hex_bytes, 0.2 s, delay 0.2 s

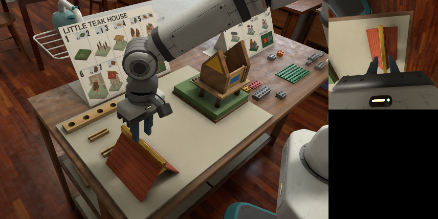R -35 491 466, 0 100 0, -74 0 -68, 30. Base. Camera 651, 3 66 75, 100 -5 0

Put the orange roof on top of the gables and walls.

80B80380A800800800BB3800800800
